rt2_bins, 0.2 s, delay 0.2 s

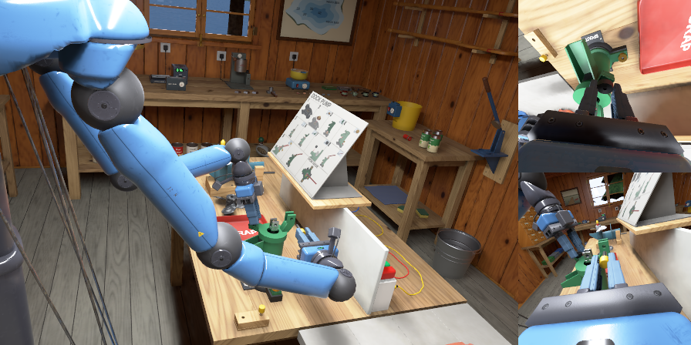R 606 -220 1017, 34 94 0, 94 -34 0, 16. L 563 -51 992, 23 -25 -94, 74 67 0, 28. Base. Camera -136 -884 1623, 59 70 -40, 79 -60 11

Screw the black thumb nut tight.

0 128 128 128 128 128 128 255 127 128 128 127 128 72 254 128 128 128
